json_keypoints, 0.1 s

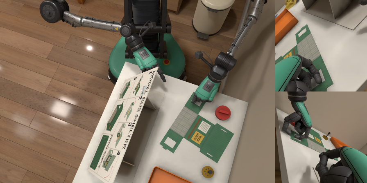R 405 46 49, 34 22 -91, 75 52 40, 0, tips 33 78 94, 28 106 124, 6 40 64, -10 38 59, -22 38 55. L 488 242 -4, 0 0 -100, -84 55 0, 8, tips 18 -31 107, 19 -62 108, 7 -45 62, -11 -43 56, -22 -42 51. Base. Camera 820 31 1049, -31 -5 -95, -3 100 -5
{"right": {"points": [364.4, 19.6, 158.3, 397.4, 41.1, 44.6, 412.4, 51.5, 52.7], "thumb": [33.1, 77.8, 94.2], "index": [28.5, 105.9, 124.1], "middle": [5.7, 40.1, 64.0], "ring": [-10.0, 37.5, 58.8], "little": [-22.0, 37.7, 54.7]}, "left": {"points": [488.5, 242.2, 116.2, 476.8, 249.9, -3.8, 500.0, 234.6, -3.8], "thumb": [18.2, -30.8, 106.7], "index": [18.7, -61.7, 107.9], "middle": [6.6, -45.4, 62.4], "ring": [-10.5, -43.3, 55.5], "little": [-22.1, -42.0, 50.8]}, "base": [0.0, 0.0, 0.000]}

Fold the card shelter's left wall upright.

{"right": {"points": [398.8, 46.1, 156.4, 432.4, 64.6, 42.2, 448.3, 73.9, 50.2], "thumb": [33.0, 77.8, 94.2], "index": [29.0, 110.5, 121.9], "middle": [5.7, 40.6, 64.4], "ring": [-10.1, 37.6, 58.7], "little": [-21.7, 37.8, 55.0]}, "left": {"points": [480.1, 268.9, 115.8, 472.5, 275.7, -4.2, 487.4, 262.3, -4.2], "thumb": [18.2, -38.6, 101.9], "index": [19.3, -53.2, 103.9], "middle": [6.6, -44.7, 63.2], "ring": [-10.8, -43.7, 55.3], "little": [-21.6, -42.0, 50.7]}, "base": [0.0, -0.1, 0.000]}
